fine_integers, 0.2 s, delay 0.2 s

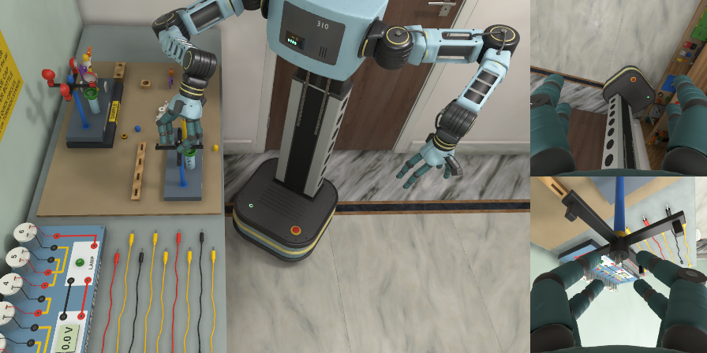R 582 -140 239, 55 1 -83, -5 100 -2, 36, tips 18 -26 131, 19 26 131, -19 26 131, -19 -26 131. L 251 470 194, 0 0 -100, 77 -64 0, 112, tips 19 66 131, 19 -66 131, -19 -66 131, -19 66 131. Base. Camera 1180 408 1139, -56 -26 -79, -51 85 8
58238,-14013,23912,-733,25536,-25,3566,1840,-2580,13077,1857,2606,13097,-1857,2551,13071,-1857,-2570,13094,25129,46990,19385,28444,13237,-38,11170,1857,6611,13104,1857,-6614,13101,-1857,-6613,13101,-1857,6615,13101,0,0,0

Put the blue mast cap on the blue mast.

56864,-17492,26028,-736,25548,-26,3542,1839,-2573,13081,1857,2658,13096,-1857,2590,13079,-1857,-2531,13069,25138,47039,19363,28449,13241,-46,11170,1857,6611,13103,1857,-6614,13101,-1857,-6613,13101,-1857,6615,13100,5,2,0
